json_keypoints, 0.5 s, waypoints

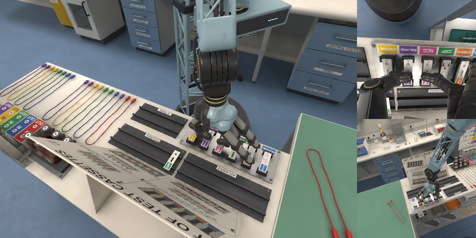R 510 -312 24, 6 3 -100, 80 60 7, 18, tips 0 -21 156, 30 124 157, 0 21 160, -30 124 158. Camera 818 -537 565, -62 22 -75, 40 92 -5
{"arm": {"points": [502.6, -315.3, 143.8, 494.5, -323.2, 22.8, 524.9, -300.2, 25.3], "thumb": [0.0, -20.9, 156.3], "index": [30.3, 123.9, 157.4], "middle": [0.0, 20.5, 160.4], "ring": [-30.3, 123.8, 157.9]}}

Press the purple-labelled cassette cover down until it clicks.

{"arm": {"points": [503.9, -328.1, 163.8, 492.0, -336.7, 42.4, 528.7, -309.0, 45.7], "thumb": [0.0, -26.6, 164.3], "index": [30.3, 123.8, 157.9], "middle": [0.0, 21.0, 160.2], "ring": [-30.3, 125.0, 156.9]}}
